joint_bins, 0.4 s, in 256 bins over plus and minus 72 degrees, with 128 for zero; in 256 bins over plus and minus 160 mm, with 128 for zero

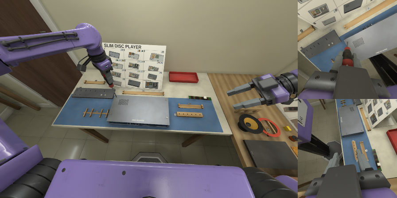R joints 126 101 76 116 -6 -115 -24, 362 -332 258, 2 70 -71, 100 -3 0, 55. L joints 139 43 46 99 -28 -96 29, 508 236 208, 0 0 -100, -64 -77 0, 30. Torso joints 665. Base. Head 2 55. Camera 122 3 590, 57 2 -82, 4 -100 0

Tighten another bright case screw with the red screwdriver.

128 128 128 128 128 128 128 150 141 114 107 128 140 143 203 56 128 128 128 128 128 128
